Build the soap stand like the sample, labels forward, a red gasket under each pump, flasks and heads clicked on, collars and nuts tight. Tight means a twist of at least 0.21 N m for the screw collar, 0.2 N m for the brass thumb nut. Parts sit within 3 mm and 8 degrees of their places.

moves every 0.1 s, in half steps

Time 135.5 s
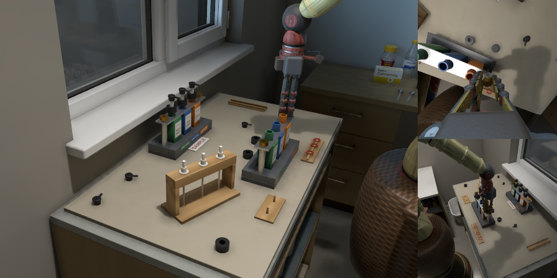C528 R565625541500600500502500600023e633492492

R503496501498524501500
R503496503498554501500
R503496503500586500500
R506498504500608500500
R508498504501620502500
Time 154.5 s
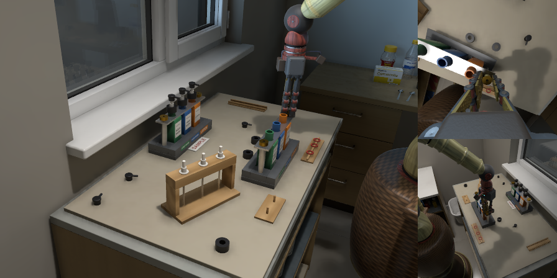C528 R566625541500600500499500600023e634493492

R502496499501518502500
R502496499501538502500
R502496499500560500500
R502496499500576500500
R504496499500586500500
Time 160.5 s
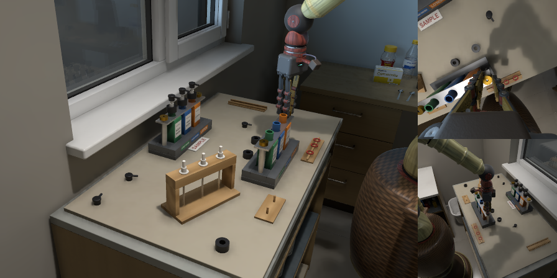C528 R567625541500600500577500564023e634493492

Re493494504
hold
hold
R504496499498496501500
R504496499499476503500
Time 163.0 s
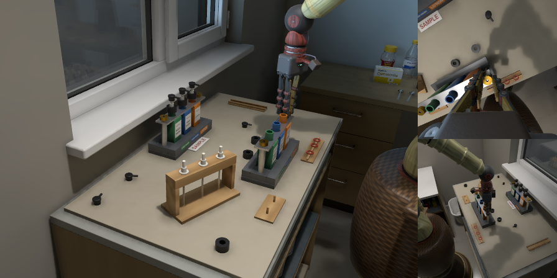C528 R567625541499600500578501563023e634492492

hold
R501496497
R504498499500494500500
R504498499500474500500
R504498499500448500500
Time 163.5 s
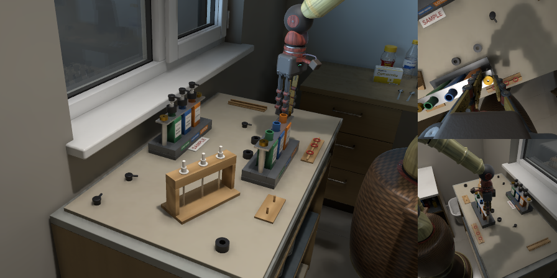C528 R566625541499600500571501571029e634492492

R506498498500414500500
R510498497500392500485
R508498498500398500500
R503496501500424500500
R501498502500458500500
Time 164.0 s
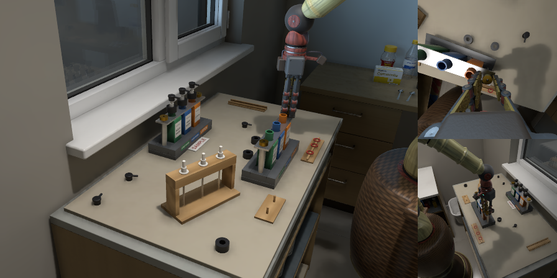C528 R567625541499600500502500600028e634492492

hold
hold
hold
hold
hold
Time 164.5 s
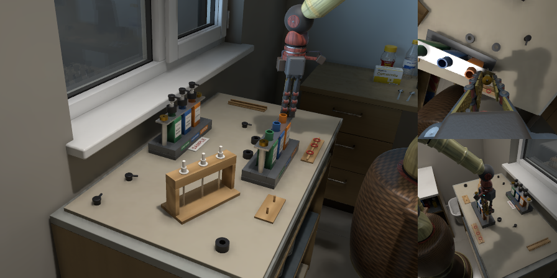C528 R566625541499600500500500600023e634492492

R502496499500516500500
R502496499500536500500
R504496499500558500500
R504496499500574500500
R504496499500582500500
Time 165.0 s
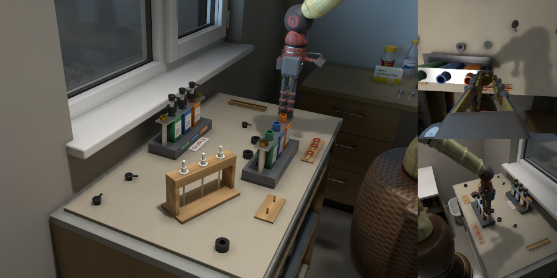C528 R566625541499600500536500593023e634492492

R503496497500582500500
R503496497500568500500
R501496497500550500510
R501496497500528500506
hold
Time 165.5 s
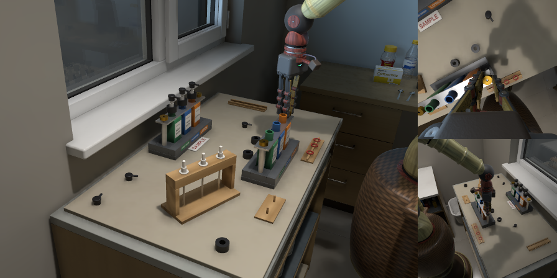C528 R567625541500600500578500562024e634492492

hold
hold
hold
R504498499498496501500
R504498499498484501500
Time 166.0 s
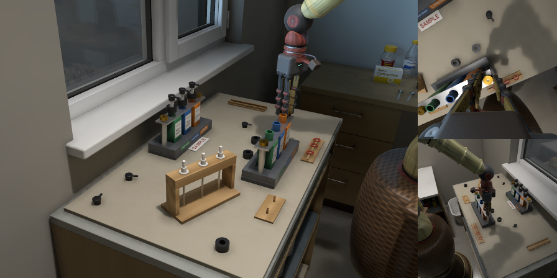C528 R566625541499600500577501564029e634492492

R504498499500466500500
R504496499501442502500
R502496499501426502500
R503498501500418500500
R503498501500420500485
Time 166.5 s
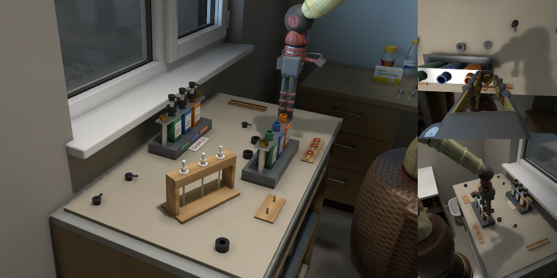C528 R566625541499600500530500595029e634492492

R502498499500432500500
R502496499500450500500
R504496499500472500500
hold
hold
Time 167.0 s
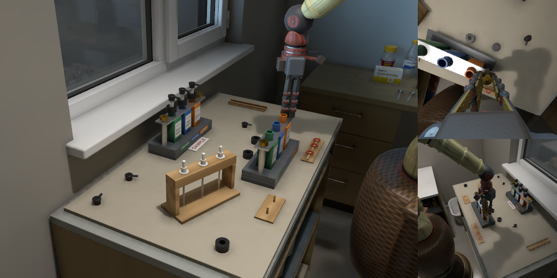C528 R566625541499600500499500600023e634492492

hold
hold
hold
R502496499500518500500
R504496499500536500500
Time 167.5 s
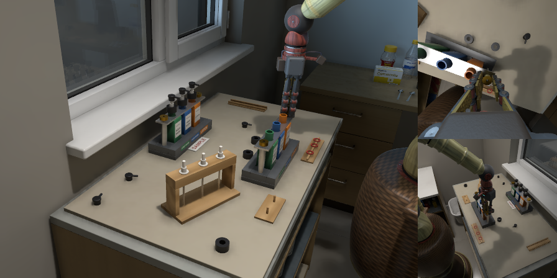C528 R566625541499600500508500600023e634492492

R504496499500558500500
R504496499500574500500
R504496499500584500500
R503496497500582500500
R503496497500568500500
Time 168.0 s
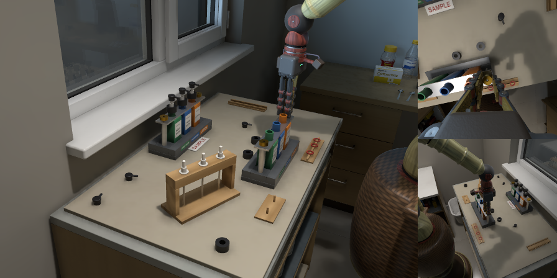C528 R567625541499600500566500575023e634492492

R503496497500550500510
R503496497500528500506
hold
hold
hold
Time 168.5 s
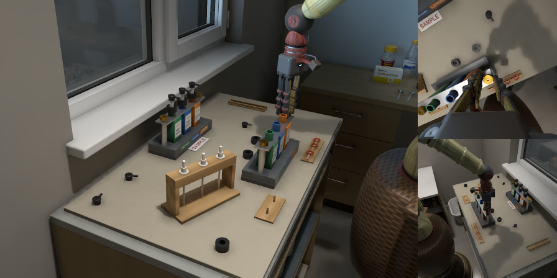C528 R567625540499600500578500563029e635492492

hold
R502498499500496500500
R502498499500476500500
R502498499500450500500
R504498499500414500500
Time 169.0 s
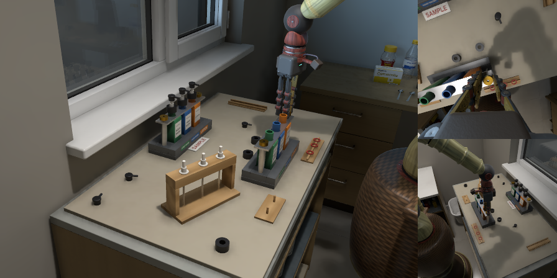C528 R566625541500600500561500579029e634493492

R506496498500392500485
R504494501500400500500
R503498501500426500500
R500498500500460500500
R502498499500484500500
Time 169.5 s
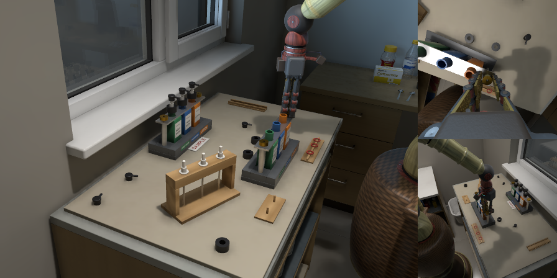C528 R566625541499600500501500600024e634493492

hold
hold
hold
hold
R504496499500526500500
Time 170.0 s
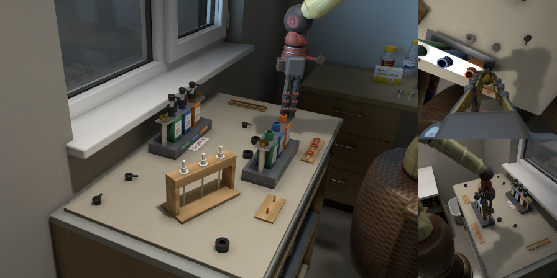C528 R566625541499600500501500600023e634493492

R502496499500554500500
R504496499500586500500
R504496499500604500500
R504496499500596500500
R503496497501574502510
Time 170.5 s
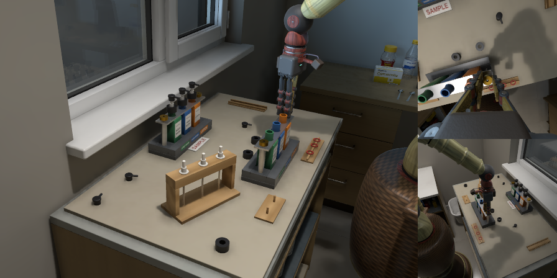C528 R566625541500600500569500573023e634493492

R503496497501542502506
hold
hold
hold
R501496497
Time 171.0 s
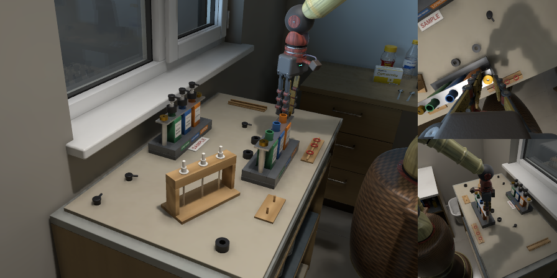C528 R566625540499600501577500564029e635492492

R502498499498496501500
R503498501498476501500
R503498501500450500500
R504498499500418500500
R506496498500396500485
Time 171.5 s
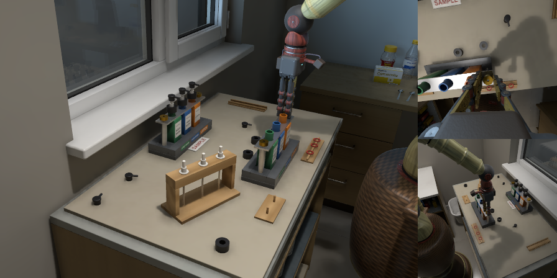C528 R566625540499600500544501590029e634493492

R502496499500404500500
R500496500500428500500
R500498500500460500500
R503496501
hold
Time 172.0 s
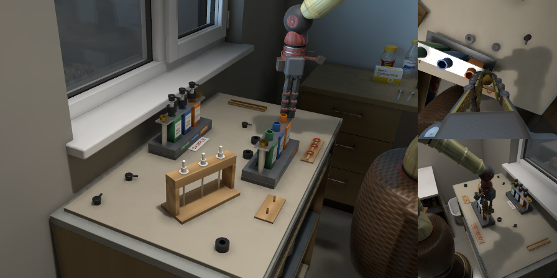C528 R566625541499600500502500600024e634493492

hold
hold
hold
R504496499500524500500
R504496499500552500500
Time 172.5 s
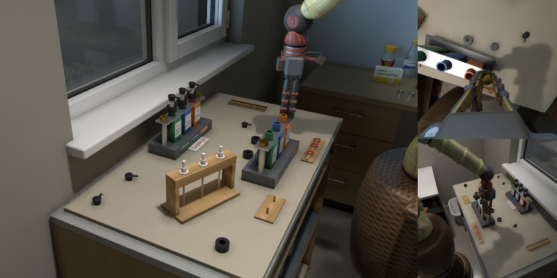C528 R566625541499600500513500599023e634493492

R504496499500584500500
R504496499500602500500
R503496497500596500500
R503496497500572500510
R503496495500540500506
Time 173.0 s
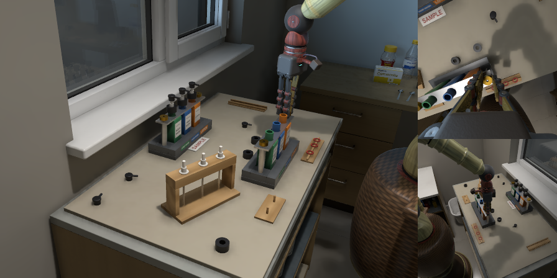C528 R566625541499600500575501566023e634493492

hold
hold
R502498499500496500500
R503498501500476500500
R503498501500450500500
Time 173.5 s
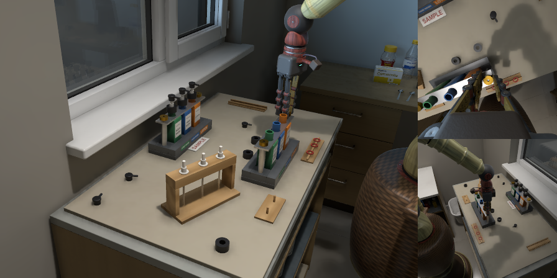C528 R566625541499600500570500572029e634493492

R504496499500416500500
R504496499500394500485
R502496499500402500500
R500496500500428500500
R499496498498460501500
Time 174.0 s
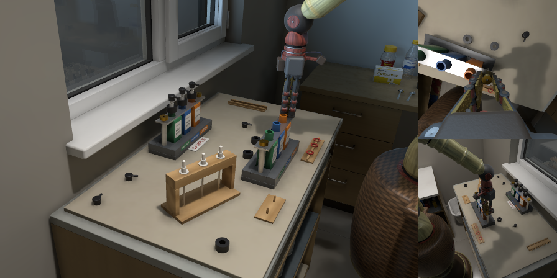C528 R567625541500600500503500600024e634493492

hold
R499496498501498502500
Re492496507
hold
hold
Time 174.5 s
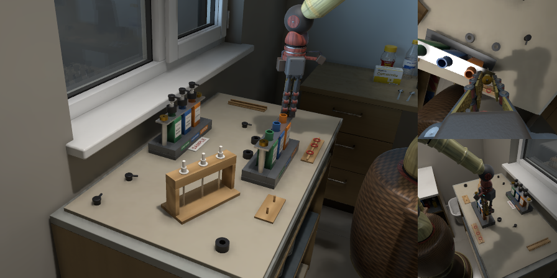C528 R567625541500600500500500600023e634492492

R502496499501526502500
R502496499501554502500
R502498499500588500500
R501498497500608500500
R501498497500602500500
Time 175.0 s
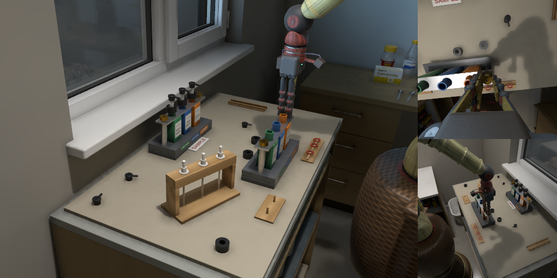C528 R567625541500600500559500581023e634492492

R501496497501578502510
R501496497501544502506
hold
hold
hold
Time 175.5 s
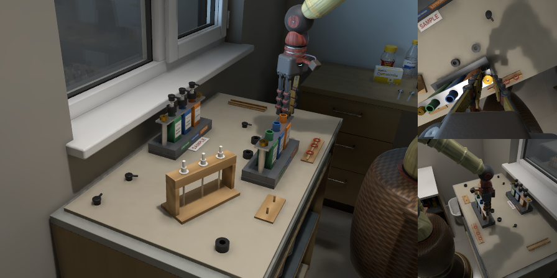C528 R566625540499600500578500563029e634492492

hold
R504498501498498501500
R504498499500476500500
R502498499500448500500
R502496499500414500500
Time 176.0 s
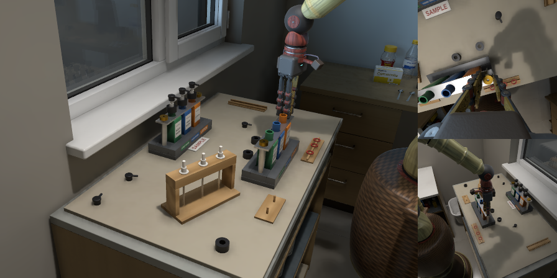C528 R566625540499600500560500580029e634492492

R503496501500394500485
R503496501500402500500
R502498499500426500500
R502498499500460500500
hold
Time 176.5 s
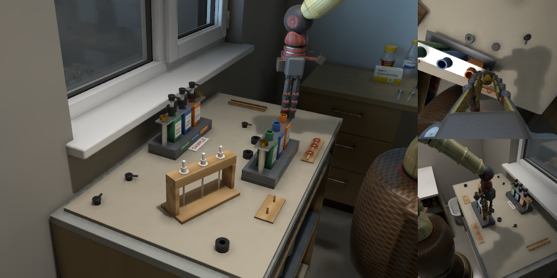C528 R566625541500600500501500600025e634492492

hold
R504496499
hold
hold
R504496499500514500500
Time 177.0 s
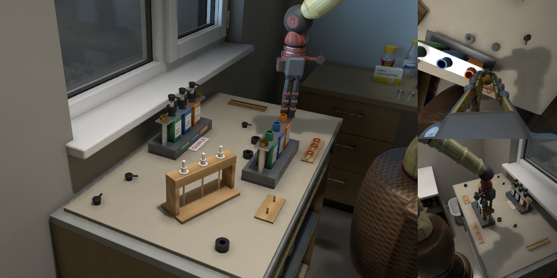C528 R566625541500600500502500600023e634492492

R504496499500530500500
R504496499500548500500
R504496499500560500500
R504496499501556502500
R503496497501542502500
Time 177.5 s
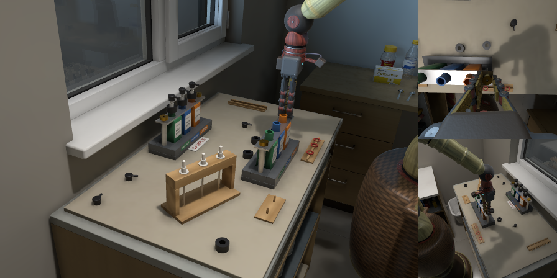C528 R566625541499600500542500591023e634492492

R503496497500524500500
hold
hold
hold
R503496497498522501500
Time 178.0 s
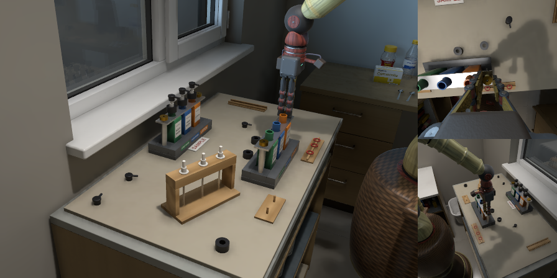C528 R566625541499600500549500587023e634492492

R504496499498544501500
R504496499500556500500
R501496497500554500510
R501496497498536501506
hold
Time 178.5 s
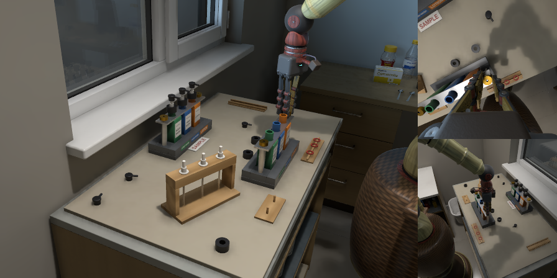C528 R567625541499600500578501562024e634492492

hold
hold
hold
R504498501500498500500
R504496501500484500500
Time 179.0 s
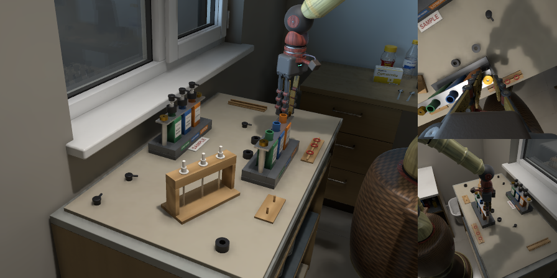C528 R566625541499600500578501563029e634492492

R504496499500464500500
R502496499500442500500
R502498499500424500500
R503498501501416502500
R503496501501416502485
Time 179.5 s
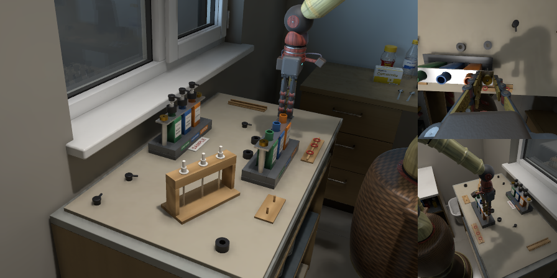C528 R566625541499600500529500596029e634492492

R503496501500430500500
R502496499500450500500
R502498499500474500500
R504498499500490500500
hold
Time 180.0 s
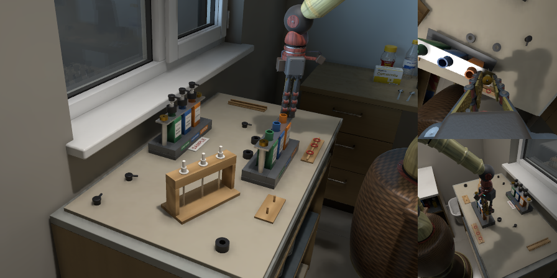C528 R566625541499600500498500600023e634493492

hold
hold
hold
R503496501500518500500
R502496499500536500500
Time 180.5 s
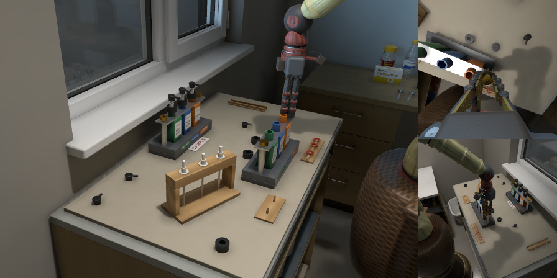C528 R566625541499600500506500600023e634493492

R502496499500558500500
R504496499500574500500
R504496499500584500500
R504496499500582500500
R503496497500568500500
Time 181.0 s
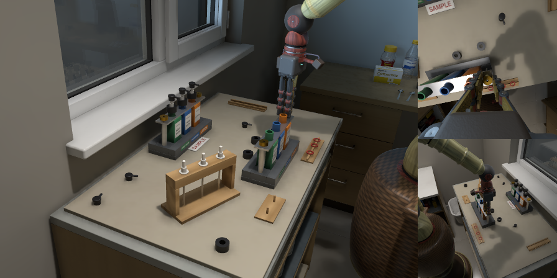C528 R566625541499600500561501580023e634492492

R503496497500550500510
R503496497500526500506
R501496496500510500500
hold
hold
